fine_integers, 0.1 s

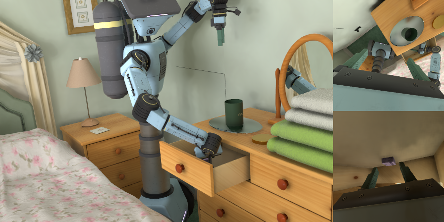R 348 -342 45, -25 75 -61, -92 -37 -9, 60. L 418 -53 524, 0 0 -100, 0 -100 0, 110. Camera 584 -1906 720, -24 93 -27, 97 22 -9
34754,-34212,4543,-20238,12987,9199,5955,41832,-5271,52432,31414,-10,-5,11000

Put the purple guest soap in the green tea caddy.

34911,-33978,4078,-20243,13018,9147,5955,41824,-5268,52411,31416,-8,-13,11000
